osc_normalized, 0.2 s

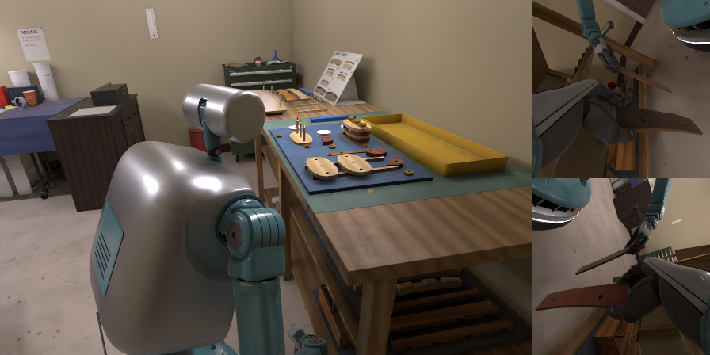R 402 -126 312, 43 19 -88, 0 98 21, 39, tips 14 21 124, 20 79 125, 4 70 125. L 403 127 312, 43 -17 -88, -9 97 -23, 38, tips 15 -19 124, 20 -78 125, 4 -65 123. Base. Camera -85 -699 1266, 50 76 -41, 82 -56 -5

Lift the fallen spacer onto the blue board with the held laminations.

[0.067, 0.028, -0.029, -0.006, -0.039, 0.050, 0.50, 0.000, 0.000, 0.000, 0.000, 0.000, 0.000, 0.000, 0.000, 0.000, 0.063, -0.033, -0.029, -0.015, 0.009, 0.058, 0.53, 0.000, 0.000, 0.000, 0.000, 0.000, 0.000, 0.000, 0.000, 0.000, 0.000, 0.000, 0.000]
